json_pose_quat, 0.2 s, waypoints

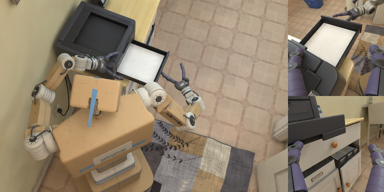R 266 -564 730, 100 6 6, 7 -98 -19, 126, tips 0 -74 146, 0 74 147. L 339 -244 903, -14 -84 -53, -95 27 -17, 126, tips 0 74 146, 0 -74 147. Camera -456 103 2485, 33 -23 -92, -45 -89 5
{"right": {"position": [0.266, -0.564, 0.730], "rotation": [0.088, -0.686, 0.045, -0.721], "gripper": 0.126, "thumb": [0.000, -0.074, 0.146], "index": [0.000, 0.074, 0.147]}, "left": {"position": [0.339, -0.244, 0.903], "rotation": [0.338, 0.493, -0.722, 0.349], "gripper": 0.126, "thumb": [0.000, 0.074, 0.146], "index": [0.000, -0.074, 0.147]}}

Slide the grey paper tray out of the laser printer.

{"right": {"position": [0.237, -0.587, 0.732], "rotation": [0.100, -0.685, 0.057, -0.719], "thumb": [0.000, -0.081, 0.143]}, "left": {"position": [0.338, -0.243, 0.900], "rotation": [0.341, 0.497, -0.721, 0.342], "thumb": [0.000, 0.075, 0.146], "index": [0.000, -0.071, 0.148]}}
